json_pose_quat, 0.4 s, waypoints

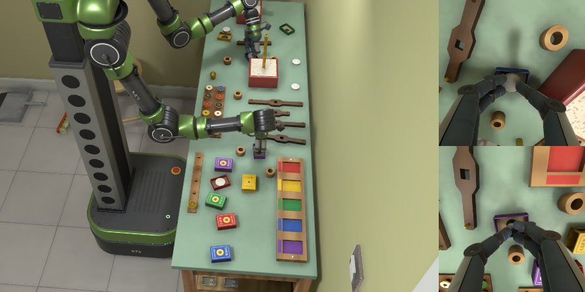R 545 -118 799, 0 0 -100, 10 -100 0, 2, tips 0 -9 147, 12 11 147, -12 8 147. L 496 425 802, 0 0 -100, 48 -88 0, 15, tips 0 15 146, 12 -17 147, -12 -17 147. Base. Camera 499 -1320 2259, -6 63 -77, 100 9 0
{"right": {"position": [0.545, -0.118, 0.799], "rotation": [0.001, -0.999, -0.050, 0.001], "gripper": 0.002, "thumb": [0.000, -0.009, 0.147], "index": [0.012, 0.011, 0.147], "middle": [-0.012, 0.008, 0.147]}, "left": {"position": [0.496, 0.425, 0.802], "rotation": [0.001, 0.969, 0.248, -0.001], "gripper": 0.015, "thumb": [0.000, 0.015, 0.146], "index": [0.012, -0.017, 0.147], "middle": [-0.012, -0.017, 0.147]}, "base": [0.000, 0.000, 0.000]}

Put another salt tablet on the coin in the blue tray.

{"right": {"position": [0.545, -0.118, 0.789], "rotation": [0.001, -0.999, -0.050, 0.000], "gripper": 0.000, "thumb": [0.000, 0.004, 0.141], "index": [0.012, 0.002, 0.143], "middle": [-0.012, 0.000, 0.144]}, "left": {"position": [0.496, 0.424, 0.791], "gripper": 0.000, "thumb": [0.000, 0.004, 0.141], "index": [0.012, -0.008, 0.144], "middle": [-0.012, -0.009, 0.144]}}
